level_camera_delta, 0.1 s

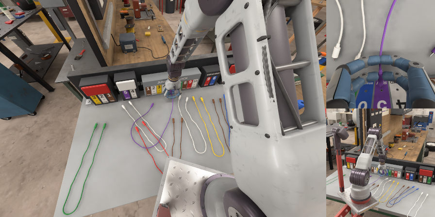R 58 558 490, -1 100 0, -98 -1 -19, 0, tips 18 -6 130, 18 5 131, -18 10 129, -18 -11 129. Base. Head 16 55. Camera 594, 0 82 57, 100 0 0

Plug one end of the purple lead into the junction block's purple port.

R498500507500500500500t500518485i500472475m500474479r500526480 B500500500
